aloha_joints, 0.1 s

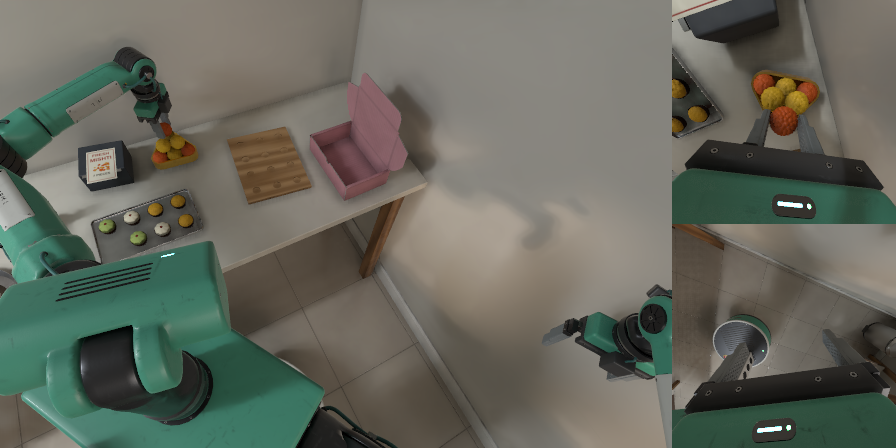R joints 0 109 10 106 111 -94 18, 448 -529 1123, 0 0 -100, 0 -100 0, 110. L joints 86 78 -85 85 -91 90 -58, 547 612 953, 1 -1 -100, 91 43 1, 40. Torso joints 602. Base. Camera 79 -161 1785, 48 19 -86, 50 -86 9
[1.502, 1.362, -1.484, 1.481, -1.582, 1.575, -1.013, 0.36, 0.004, 1.904, 0.180, 1.844, 1.943, -1.649, 0.317, 1.00, 0.602, 0.000, 0.000, 0.000]

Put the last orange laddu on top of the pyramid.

[1.502, 1.364, -1.520, 1.483, -1.579, 1.537, -1.013, 0.35, 0.005, 1.899, 0.176, 1.848, 1.938, -1.646, 0.319, 1.00, 0.605, 0.000, 0.000, 0.000]
